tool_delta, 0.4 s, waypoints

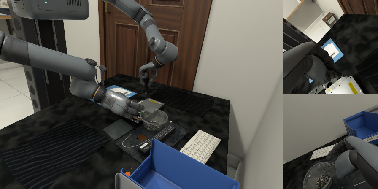R 8 333 573, 72 50 48, 55 -1 -83, 8, tips 17 29 123, 25 63 125, 6 44 75, -13 40 66. L 55 346 857, -4 100 -1, 77 2 -64, 8, tips 16 -34 123, 25 -58 124, 6 -59 124, -14 -43 56. Base. Camera 960, 3 44 90, 100 -7 0

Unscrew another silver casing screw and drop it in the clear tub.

R500500500500500500501t499501501i500500500m500500500r500500500 L500499500500500500492t505465483i499519491m500519489r500500500 B500500500
